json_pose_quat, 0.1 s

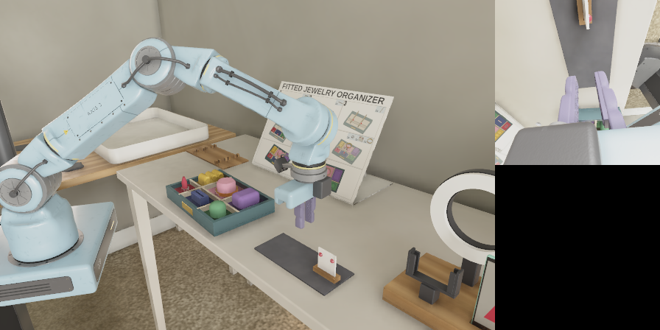R 651 -215 99, 0 0 -100, -83 -56 0, 20. Camera 443 -840 481, 13 92 -37, 99 -16 -5
{"arm": {"position": [0.651, -0.215, 0.099], "rotation": [0.002, 0.882, -0.471, -0.001], "gripper": 0.020}}

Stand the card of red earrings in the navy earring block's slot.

{"arm": {"position": [0.664, -0.252, 0.093], "rotation": [0.003, 0.869, -0.494, 0.004]}}
